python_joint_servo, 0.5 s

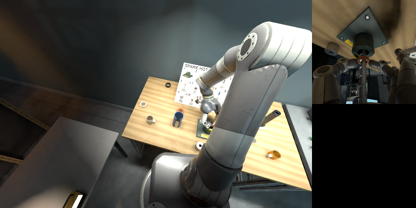R joints 19 31 12 120 -55 72 51, 391 -165 897, -44 -35 -82, 61 -79 1, 27, tips 0 -28 158, 30 95 176, 0 22 160, -30 98 175. Torso joints 747. Base. Head 4 55. Camera 13 162 1606, 58 4 -82, 7 -100 0
arm.servo_j([0.333, 0.540, 0.213, 2.093, -0.956, 1.258, 0.886])
arm.gripper.move(0.027)
arm.move_thumb(0.000, -0.028, 0.158)
arm.move_index(0.030, 0.095, 0.176)
arm.move_middle(0.000, 0.022, 0.160)
arm.move_ring(-0.030, 0.098, 0.175)
torso.move(0.747)
base.move(0.000, 0.000, 0.000)
head.move(0.073, 0.955)

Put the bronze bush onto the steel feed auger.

arm.servo_j([0.317, 0.584, 0.203, 2.080, -0.968, 1.250, 0.913])
arm.gripper.move(0.012)
arm.move_thumb(0.000, -0.023, 0.156)
arm.move_middle(0.000, 0.015, 0.156)
